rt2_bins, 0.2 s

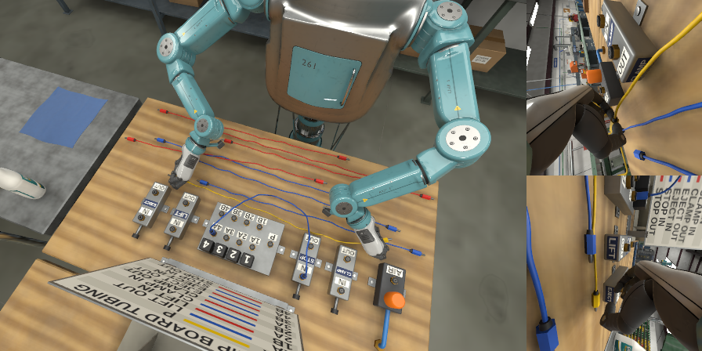R 515 -376 37, 19 -72 -67, 97 25 0, 12, tips 17 28 107, 17 66 108, 6 44 75. L 504 322 43, -36 65 -67, -88 -48 0, 2, tips 18 -34 106, 18 -58 108, 6 -44 62. Base. Camera 746 30 806, -39 -14 -91, -33 94 0

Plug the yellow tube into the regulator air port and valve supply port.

0 128 128 128 128 128 128 223 128 128 128 128 128 128 128 128 128 122 135 134 128 128 128 253 128 128 128 128 128 128 128 128 128 128 128 128
